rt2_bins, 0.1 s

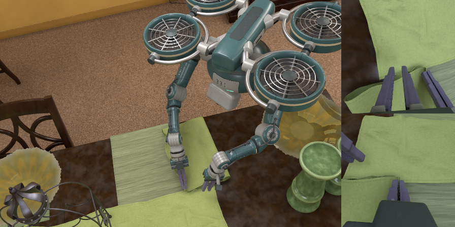R 496 -12 27, 48 45 -76, 68 -74 0, 3. L 464 91 56, 25 -19 -95, 64 -71 31, 16. Camera 976 459 1510, -43 -41 -80, -56 82 -12

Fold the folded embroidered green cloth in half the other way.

0 127 128 134 128 128 128 241 128 128 128 128 128 128 205
